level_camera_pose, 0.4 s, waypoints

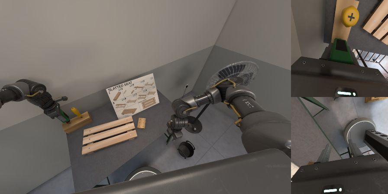R 182 689 255, 0 100 0, 33 0 -94, 57. L -586 613 355, 0 100 0, 57 0 -82, 42. Base. Camera 771, 0 75 67, 100 0 0
R546672314500600500533500406057 L354653339500600500557500418042 B500500500

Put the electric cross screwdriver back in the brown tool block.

R545672314499600500534500406057 L354653339500600500557500418066
